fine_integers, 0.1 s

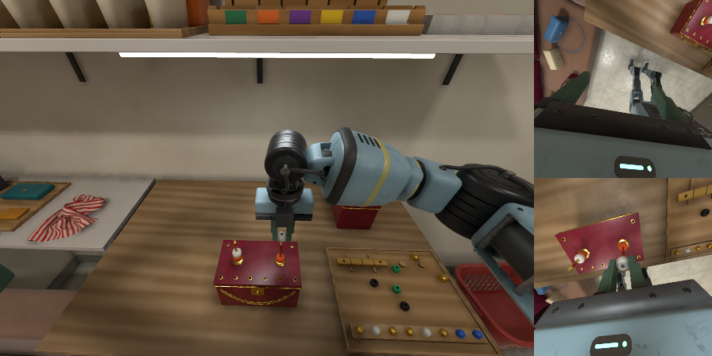R 453 -81 1014, 0 0 -100, -15 -99 0, 21. L 289 301 1205, 0 0 -100, 0 -100 0, 110. Base. Head -7 37. Camera 153 -10 1408, 79 -10 -60, -12 -99 0
45253,-8083,101380,31302,-2411,-49,2059,28910,30125,120536,31404,-17,-5,11000,0,0,0,-1209,6497

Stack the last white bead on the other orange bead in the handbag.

45253,-8084,100680,31303,-2413,-54,39,28910,30114,120535,31406,-18,-5,11000,2,-2,0,-1224,6500
